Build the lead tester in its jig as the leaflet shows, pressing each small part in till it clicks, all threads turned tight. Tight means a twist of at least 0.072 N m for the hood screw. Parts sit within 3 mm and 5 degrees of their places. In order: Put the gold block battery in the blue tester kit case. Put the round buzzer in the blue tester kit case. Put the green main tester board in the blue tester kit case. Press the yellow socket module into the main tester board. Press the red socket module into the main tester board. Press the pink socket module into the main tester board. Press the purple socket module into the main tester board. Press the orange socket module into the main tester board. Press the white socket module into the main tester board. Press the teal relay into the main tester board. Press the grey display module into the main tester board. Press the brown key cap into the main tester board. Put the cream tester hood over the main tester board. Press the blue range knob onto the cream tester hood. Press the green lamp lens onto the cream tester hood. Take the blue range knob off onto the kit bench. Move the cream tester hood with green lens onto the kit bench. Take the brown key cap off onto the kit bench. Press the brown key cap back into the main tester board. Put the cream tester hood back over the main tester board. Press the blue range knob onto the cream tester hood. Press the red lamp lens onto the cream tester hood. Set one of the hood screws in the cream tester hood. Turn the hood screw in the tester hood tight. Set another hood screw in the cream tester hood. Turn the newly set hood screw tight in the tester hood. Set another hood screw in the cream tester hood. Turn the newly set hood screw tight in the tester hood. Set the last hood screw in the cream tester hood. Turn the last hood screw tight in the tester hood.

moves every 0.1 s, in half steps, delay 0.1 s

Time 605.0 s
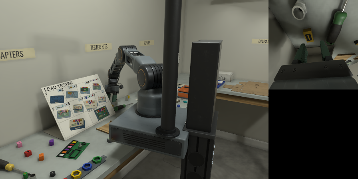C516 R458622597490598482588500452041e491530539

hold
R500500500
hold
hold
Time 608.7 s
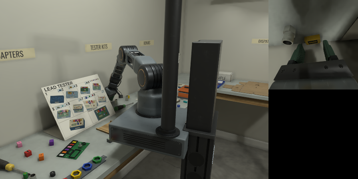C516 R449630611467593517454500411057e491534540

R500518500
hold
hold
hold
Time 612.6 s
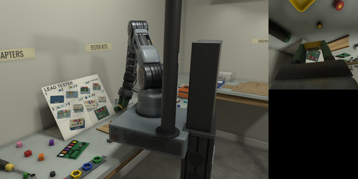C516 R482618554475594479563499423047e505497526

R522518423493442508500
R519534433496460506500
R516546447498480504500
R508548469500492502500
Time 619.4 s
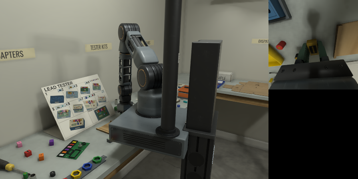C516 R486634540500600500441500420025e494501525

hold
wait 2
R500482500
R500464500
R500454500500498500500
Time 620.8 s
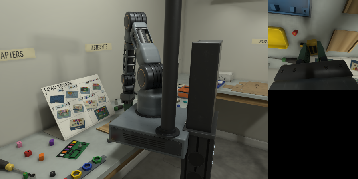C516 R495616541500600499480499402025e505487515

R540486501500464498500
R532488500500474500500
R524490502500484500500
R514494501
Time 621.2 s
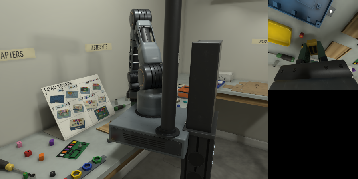C516 R503614541500600499500499400025e510485513

hold
hold
hold
B496500502
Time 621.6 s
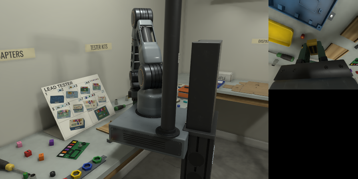C516 R503614541500600499500499400025e510485513

B486500507
B471500513
B457499518
B447499522
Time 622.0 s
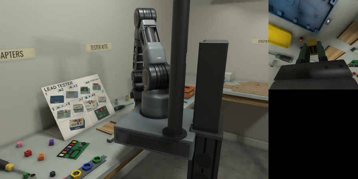C516 R512614534501600499505499400025e518485508

B442499524
B442499524
B447499524
R498500500 B457499520
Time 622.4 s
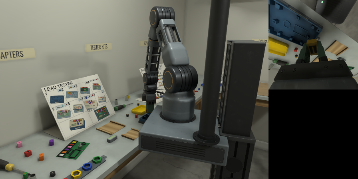C516 R528613524500600500511500401025e537485497

B469500513
R498500502 B484500506
hold
hold
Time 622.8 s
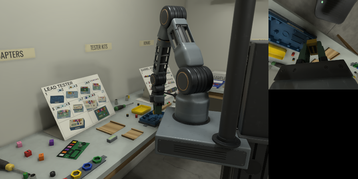C516 R534614521500600500514499401025e544484494

hold
hold
hold
hold
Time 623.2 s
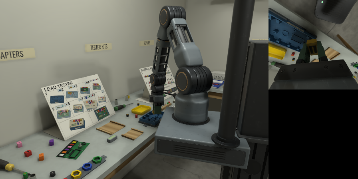C516 R533614521501600500514499401025e544485494

R497504514500488500500
R494508528500474500500
R491510535500460500500
R491510537500450500500
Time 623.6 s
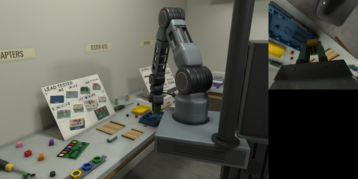C516 R532615526501600499531499405025e543487497

R491512537500446500500
R489514539500446502500
R491516537500448502500
R491516533502450500500
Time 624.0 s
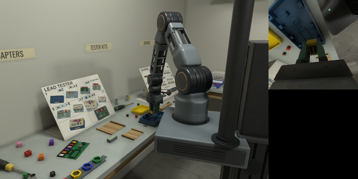C516 R530618535500600499569499427025e542491502

R492518529502458500500
R494522526500468500500
R497524516500482500500
R499524508
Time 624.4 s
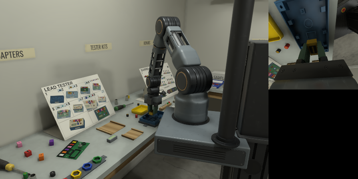C516 R529623539500600500581499442025e541496506

R500514502
hold
hold
hold
R498500500
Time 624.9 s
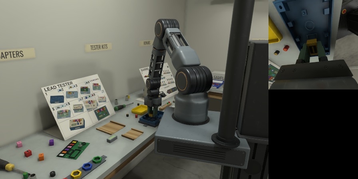C516 R529625540500600500581500442025e540497507

hold
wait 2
R500514500
R500526500
R500528500
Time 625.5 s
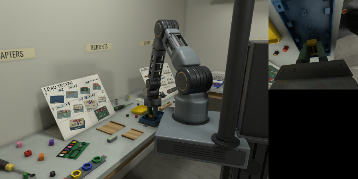C516 R529628540500600500581500442025e540500509

R500522502
R500512500502500502500
hold
hold
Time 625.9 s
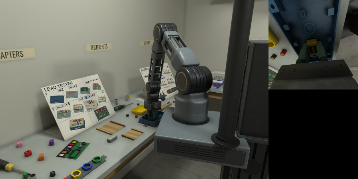C516 R529630540499600501581501442025e539502511

hold
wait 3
R502502502
R502502502498502498500
R502504500
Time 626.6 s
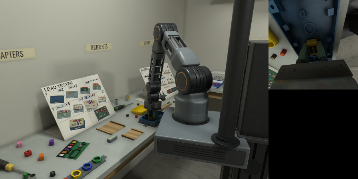C516 R529631540500600500581500442025e539502511

R500504498
R498504498
R498506498
R500510500
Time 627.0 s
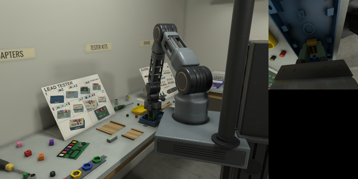C516 R529632540500600500581500441025e539503511

R502512502
hold
hold
R502510502
hold
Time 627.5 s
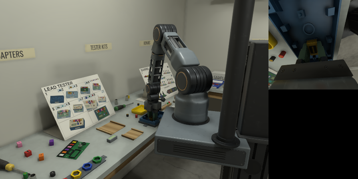C516 R529632540500600500581500441025e539503512

hold
R502506502
R502502502500500500510
R500502500500500500505
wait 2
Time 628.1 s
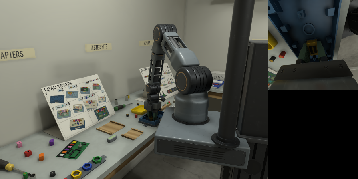C516 R529632540500600500581500441033e539503512

hold
hold
hold
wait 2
R496470498
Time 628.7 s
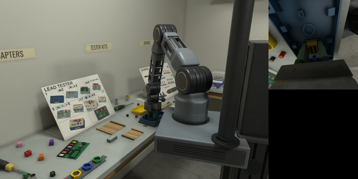C516 R529632540500600500581500441030e539503512

R489442489
R469440461
R445458436
R432478422
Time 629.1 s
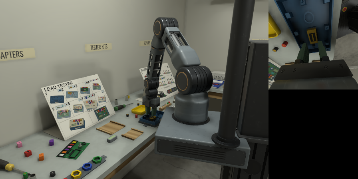C516 R521621530500600500581500441030e537494502

R428490418500498500504
R428498416
R426500416
R428500416
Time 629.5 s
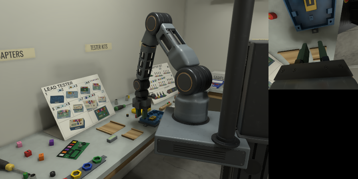C516 R507620515501600501581500442030e526491492

R428500416
R426502416
R424502416
R426500416
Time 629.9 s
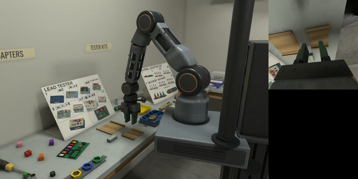C516 R492620497501600501581500442034e516491481

R426500416
R426502414
R426502416
R426500416
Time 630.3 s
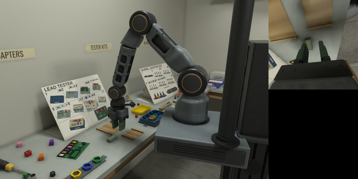C516 R475620478501600501581500442034e508493469

R426500416
R428502416
R426502416
R426502416
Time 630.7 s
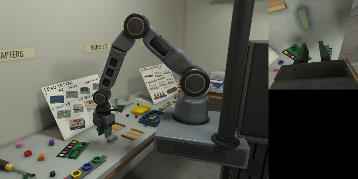C516 R459620460500600501581500442034e502497458

R426500416
R428500416
R428500416
R428500416
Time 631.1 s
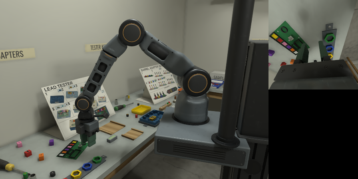C516 R444620442501600501581500442034e497503447

R428500416
R430502418
R430504420
R437506427
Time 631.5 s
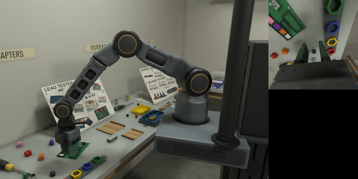C516 R428620425501600501581500442034e492514438

R447510438
R461516455
R474522472
R489516487
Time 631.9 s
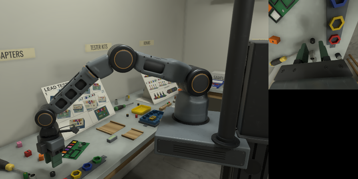C516 R421624416501600500581500442034e488525433

R496506498
hold
R500500502500500502500
hold
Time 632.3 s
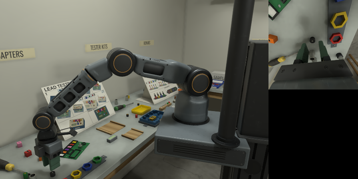C516 R421624416500600500581500442034e488526433

hold
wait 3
R500498502
hold
hold
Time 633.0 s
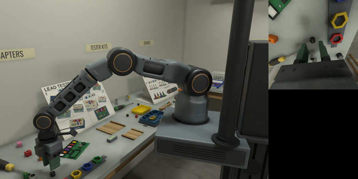C516 R421624416499600500581501442034e488526433

hold
R496516500
R494532502
R496540502
R498536500
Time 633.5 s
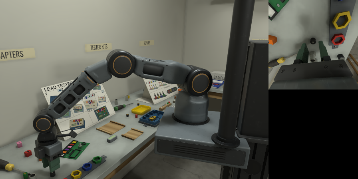C516 R420629417500600500581501442034e487530433

R500530500
R500522500
R500512500498500500500
hold
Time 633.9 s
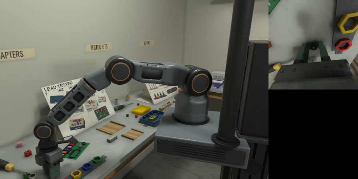C516 R420634417500600500581500442034e486534433

hold
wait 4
R500500500500500500466
hold
hold
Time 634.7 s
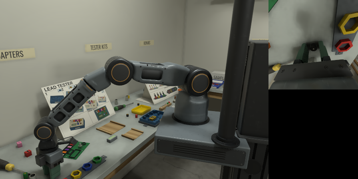C516 R420634417500600499581500442033e486534433

hold
hold
hold
hold
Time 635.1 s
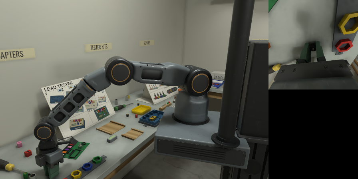C516 R420634417500600500581500442018e486534433

hold
R502466502
R506434506
R524426530
R548442556
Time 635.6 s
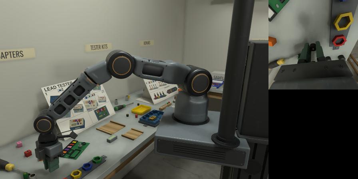C516 R422624419499600500581500442018e488524435

R563462573
R570480582
R574494586502500498500
R574500586
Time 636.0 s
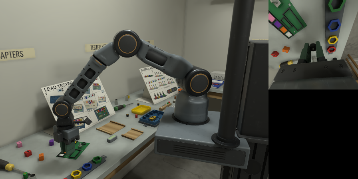C516 R436619436499600500581500442018e494508443

R574500586
R574500586
R574500586
R574500586
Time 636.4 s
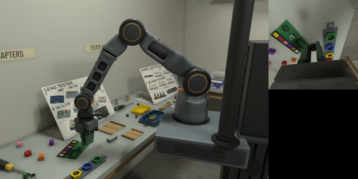C516 R454619456500600500581500442018e500499453

R572500586
R572500584
R574500584
R574498586
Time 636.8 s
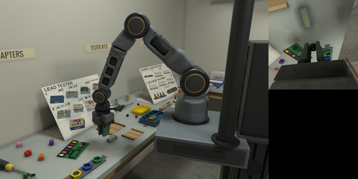C516 R468619472500600500581500442018e506494463

R572498586
R572500586
R574500586
R574500586
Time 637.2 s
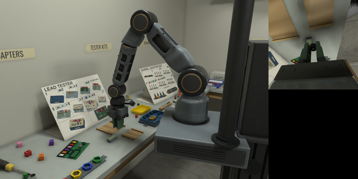C516 R484619490500600500581500442018e513491475

R573500588
R571500588
R574500586
R574500586
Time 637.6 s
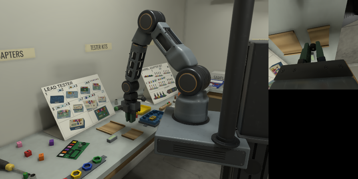C516 R500618508500600500581500442018e522490487

R573500588
R571500588
R573500588
R573498588
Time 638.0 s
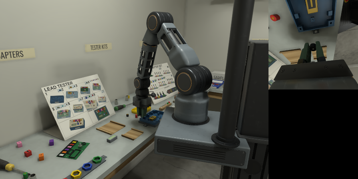C516 R515618526500600500581500442018e533491497

R573500588
R572504586
R566508579
R557514569
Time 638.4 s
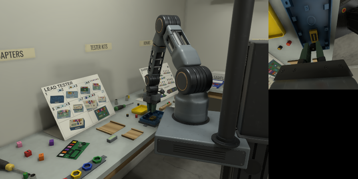C516 R531619543500600500581500442018e543494506

R538524549
R522528530
R509520513
hold
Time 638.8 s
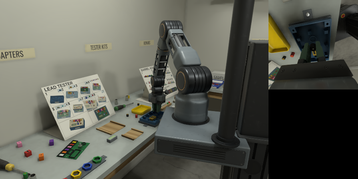C516 R537624550500600500582500442018e546500511

hold
hold
hold
R498516500
R498530500500502500500
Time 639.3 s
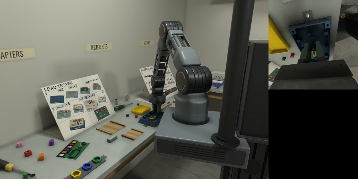C516 R536626550500600500581500442018e546501512

R498534500
R500526500
R500516500
hold
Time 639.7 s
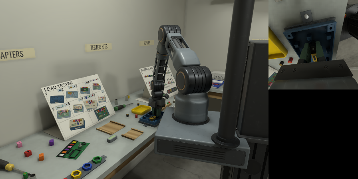C516 R536631550500600500581500441018e545505515

hold
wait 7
R502500498
hold
R500500500
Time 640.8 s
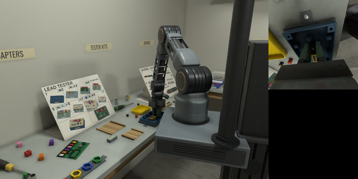C516 R536631550500600500581500441018e545505515

hold
hold
R500502500
hold
R500504500
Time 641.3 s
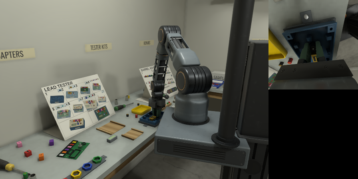C516 R536631550500600500581500441018e545505515

R500504498
R500504498
R500504498
R500508500
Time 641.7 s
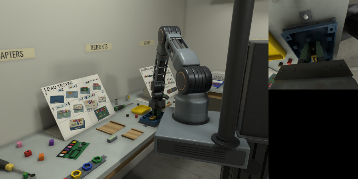C516 R536632550500600500581500441018e545506515

R500512500
hold
hold
hold
hold
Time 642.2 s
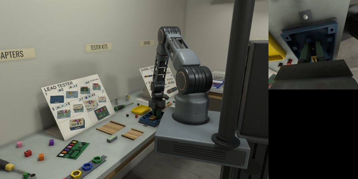C516 R536632550500600500581500441018e545506515

hold
R500506500
R500502500500500500510
R500500500500500500505
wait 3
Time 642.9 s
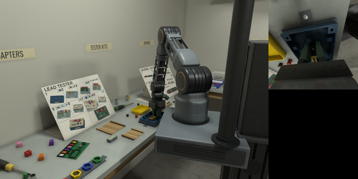C516 R536632550500600500581500441023e545506515

hold
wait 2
R496470498
R487442489
R460442467500498500500
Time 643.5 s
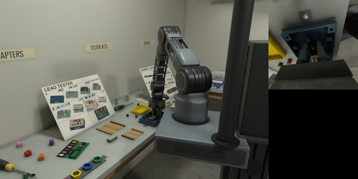C516 R535626549500600500581500441023e545501512

R434460443500496500500
R419478432500492500500
R415490427500490500507
R413498427500490500500
